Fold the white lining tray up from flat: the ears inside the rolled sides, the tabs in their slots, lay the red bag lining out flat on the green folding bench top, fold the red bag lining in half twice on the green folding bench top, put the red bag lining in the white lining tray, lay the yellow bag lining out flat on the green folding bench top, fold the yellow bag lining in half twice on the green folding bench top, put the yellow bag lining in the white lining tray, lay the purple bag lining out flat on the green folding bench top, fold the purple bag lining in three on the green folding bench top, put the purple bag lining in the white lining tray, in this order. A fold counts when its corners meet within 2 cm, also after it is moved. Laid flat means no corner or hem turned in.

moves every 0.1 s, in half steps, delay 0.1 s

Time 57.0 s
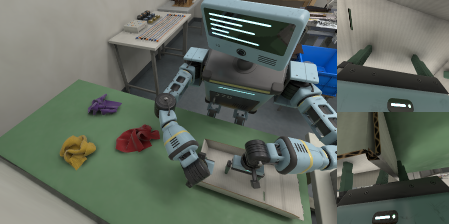C547 R534677337525576560407502536024e491623374 L573681317499600500406499534110e650628314

hold
hold
R492532518
hold
R492534518
R492536518
hold
hold
hold
hold
hold
R492538518
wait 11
R492540518
hold
R490540518
hold
hold
hold
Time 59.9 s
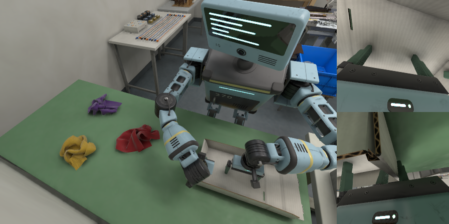C547 R534677337525576560407502536024e491623374 L573681317499600500406499534110e650628314

hold
hold
R492540518
R494540517
R495540515
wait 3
R497534514518496499490
R498528513510496502510
R501520510503498506500
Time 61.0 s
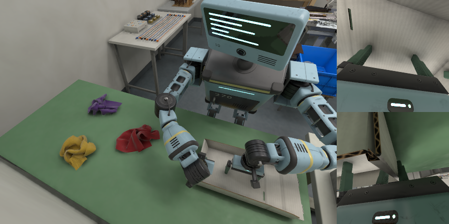C547 R534677337525576560407502536026e491623374 L573681317499600500406499534110e650628314

R504508507496498507500
R504504504488498508500
R501504499483498508500
R499502493479500509500e483476511
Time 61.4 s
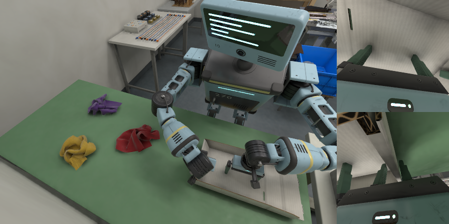C547 R534678338519584552406500535034e488621376 L573681317499600500406499534110e651628314

R497504491477500508495
R495504494484500507500
R494504497493500504490
R494502497
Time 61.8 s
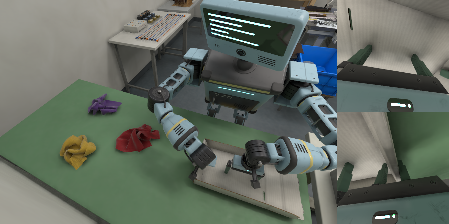C547 R534679337515591539406500535026e484617378 L573681317499600500406499534110e651628314

R493500498499500501490
R492500500
R492500500500500503490
R492498500503500503490
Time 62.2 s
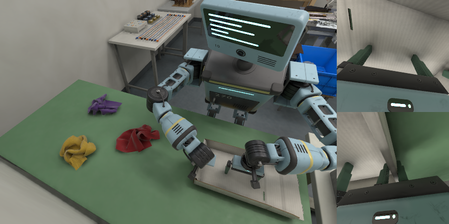C547 R533678337516591538406502535020e482617379 L573681317499600500406499534110e651628314

R490498501503500506490
R492500500503500506491
R494500500501500504493
R496500498501500504494
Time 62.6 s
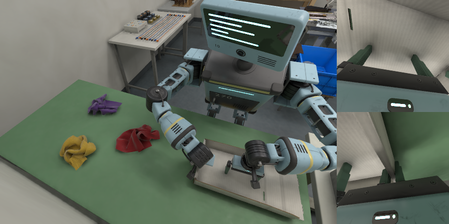C547 R532678338515591539406501535010e482617380 L573681317499600500406499533110e650628314

R499500499501500504495
R499500499501500501495
R499500499
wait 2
R499502499506500500507
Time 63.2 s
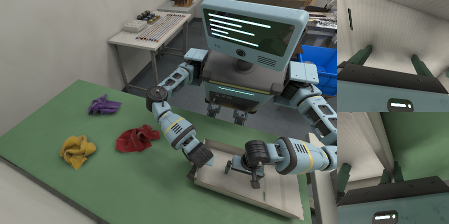C547 R532678338515591539406500535009e482617380 L573681317499600500406499533110e651628314

R500502500511500497500
R500506503519500493500
R501510504524500491500
R501514504527500491500
